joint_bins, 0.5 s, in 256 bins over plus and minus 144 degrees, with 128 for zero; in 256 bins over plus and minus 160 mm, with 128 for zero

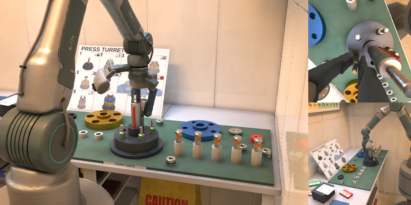R joints -9 24 111 1 44 -50, 520 84 107, 0 1 -100, -85 53 1, 18. Torso joints 44. Base. Camera -405 -563 556, 80 50 -34, 53 -85 -1

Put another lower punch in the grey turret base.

128 129 128 128 127 128 28 128 128 128 128
